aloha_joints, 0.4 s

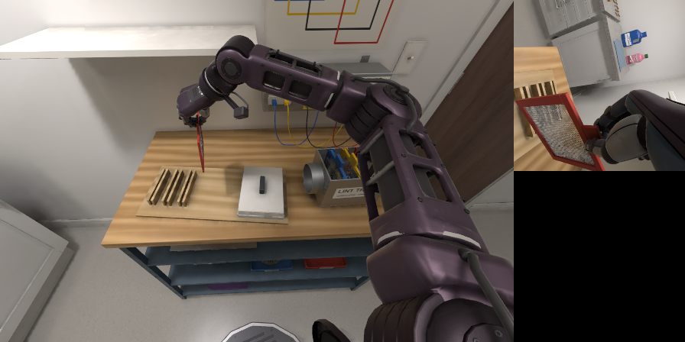R joints 95 36 -80 92 90 -56 -39, 586 -40 282, 50 -4 -86, 8 100 0, 0, tips 14 34 104, 18 47 104, 4 46 103, -8 34 55, -18 33 50. Torso joints 697. Base. Camera 127 -30 568, 64 -23 -73, -34 -94 0
[1.656, 0.636, -1.400, 1.601, 1.577, -0.985, -0.683, 0.00, 0.014, 0.034, 0.104, 0.018, 0.047, 0.104, 0.004, 0.046, 0.103, -0.008, 0.034, 0.055, -0.018, 0.033, 0.050, 0.697, 0.000, 0.000, 0.000]

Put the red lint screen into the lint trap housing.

[1.597, 0.896, -1.284, 1.654, 1.869, -1.115, -1.104, 0.00, 0.015, 0.050, 0.097, 0.018, 0.040, 0.102, 0.003, 0.040, 0.100, -0.008, 0.034, 0.056, -0.018, 0.033, 0.050, 0.700, 0.000, 0.000, 0.000]
